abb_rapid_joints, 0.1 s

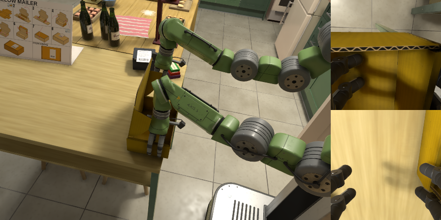R joints -1 27 47 36 48 -130 -51, 654 -185 888, 12 2 -99, -15 99 0, 90, tips 18 -53 147, 18 53 147, -18 50 147, -18 -52 147. L joints -17 8 63 28 37 -129 -20, 553 98 804, -2 17 -98, -15 97 18, 61, tips 18 39 147, 18 -38 146, -18 -38 146, -18 39 146. Torso joints 643. Base. Camera 401 626 1538, 18 -69 -70, -94 -33 9
T_ROB_R: MoveAbsJ [-0.9,26.6,47.3,36.1,47.8,-129.7,-50.9], vmax, fine, tool0;
T_ROB_R: g_MoveTo 90.0;
T_ROB_R: Set_thumb [18.4,-53.0,146.8];
T_ROB_R: Set_index [18.4,53.0,146.6];
T_ROB_R: Set_middle [-18.4,50.1,147.4];
T_ROB_R: Set_ring [-18.4,-52.5,146.9];
T_ROB_L: MoveAbsJ [-16.5,7.8,62.7,28.1,36.7,-128.6,-20.2], vmax, fine, tool0;
T_ROB_L: g_MoveTo 61.3;
T_ROB_L: Set_thumb [18.4,39.2,146.5];
T_ROB_L: Set_index [18.4,-38.1,146.0];
T_ROB_L: Set_middle [-18.4,-37.8,146.2];
T_ROB_L: Set_ring [-18.4,39.3,146.2];
Set_torso [643.0];
Set_base [0.0,0.0,0.0];

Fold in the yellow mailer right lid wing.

T_ROB_R: MoveAbsJ [-3.5,21.3,52.0,39.2,48.4,-130.5,-48.2], vmax, fine, tool0;
T_ROB_R: g_MoveTo 90.5;
T_ROB_R: Set_thumb [18.4,-52.9,146.8];
T_ROB_R: Set_index [18.4,53.3,146.6];
T_ROB_R: Set_middle [-18.4,54.1,146.4];
T_ROB_R: Set_ring [-18.4,-52.5,146.8];
T_ROB_L: MoveAbsJ [-17.4,9.2,59.5,27.2,33.9,-127.0,-19.8], vmax, fine, tool0;
T_ROB_L: g_MoveTo 78.0;
T_ROB_L: Set_thumb [18.4,37.9,146.4];
T_ROB_L: Set_index [18.4,-56.1,148.0];
T_ROB_L: Set_middle [-18.4,-56.8,147.2];
T_ROB_L: Set_ring [-18.4,37.8,145.9];
Set_torso [641.9];
